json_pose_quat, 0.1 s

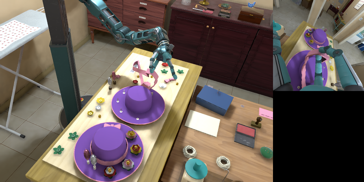R 427 -562 287, -51 -76 -40, -83 55 1, 71, tips 0 -113 136, 9 5 151, -8 4 151. Base. Camera 211 -1465 1001, 11 73 -68, 99 -10 5
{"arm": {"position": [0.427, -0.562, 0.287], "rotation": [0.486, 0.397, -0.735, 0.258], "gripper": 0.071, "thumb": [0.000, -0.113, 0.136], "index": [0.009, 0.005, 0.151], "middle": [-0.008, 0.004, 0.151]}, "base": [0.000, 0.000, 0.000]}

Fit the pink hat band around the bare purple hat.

{"arm": {"position": [0.440, -0.575, 0.264], "rotation": [0.453, 0.424, -0.740, 0.258], "gripper": 0.056, "index": [-0.001, -0.001, 0.146], "middle": [0.001, -0.001, 0.145]}}
